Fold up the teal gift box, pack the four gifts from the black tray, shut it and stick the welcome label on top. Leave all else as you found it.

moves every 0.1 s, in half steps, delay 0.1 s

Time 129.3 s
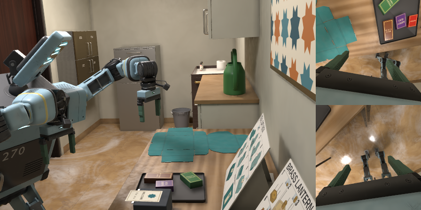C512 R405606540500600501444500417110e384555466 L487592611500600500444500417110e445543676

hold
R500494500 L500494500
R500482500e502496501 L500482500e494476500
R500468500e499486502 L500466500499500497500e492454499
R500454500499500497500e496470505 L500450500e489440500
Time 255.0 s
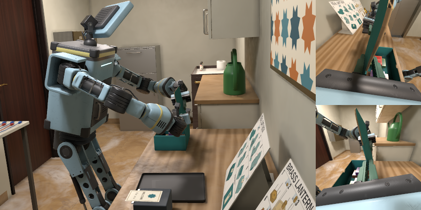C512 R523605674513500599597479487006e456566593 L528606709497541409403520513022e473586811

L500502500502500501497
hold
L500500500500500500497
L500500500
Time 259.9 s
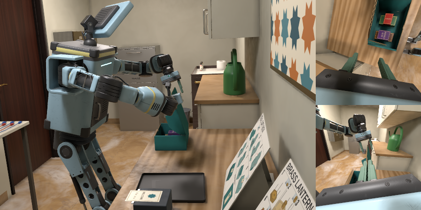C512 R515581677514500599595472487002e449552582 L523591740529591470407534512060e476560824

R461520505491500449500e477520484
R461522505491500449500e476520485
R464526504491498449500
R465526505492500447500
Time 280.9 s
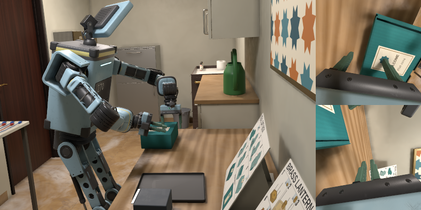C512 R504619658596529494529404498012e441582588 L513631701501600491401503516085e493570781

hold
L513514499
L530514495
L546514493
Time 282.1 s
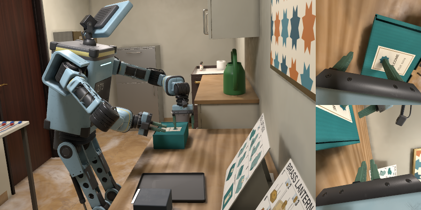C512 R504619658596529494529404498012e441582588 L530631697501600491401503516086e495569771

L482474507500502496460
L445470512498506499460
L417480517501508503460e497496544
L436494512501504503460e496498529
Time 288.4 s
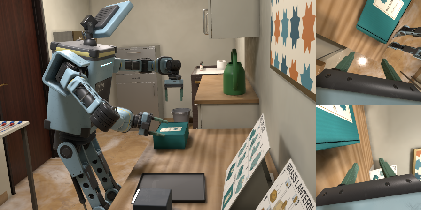C512 R504619658596529494529404498060e441582588 L519603754496599483400495492079e476555825

hold
hold
hold
hold
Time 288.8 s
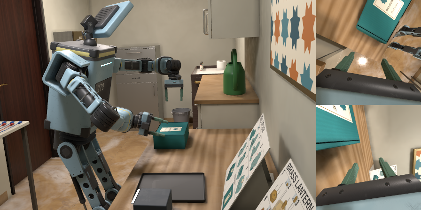C512 R504619658596529494529404498060e441582588 L519603754497599483400495492079e476555825

hold
hold
hold
hold
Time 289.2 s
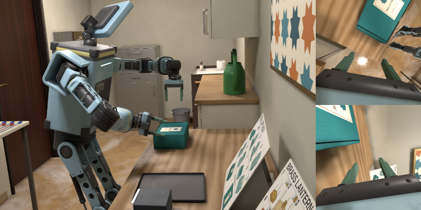C512 R504619658596529494529404498060e441582588 L519603754497599483400495492079e476555825

done
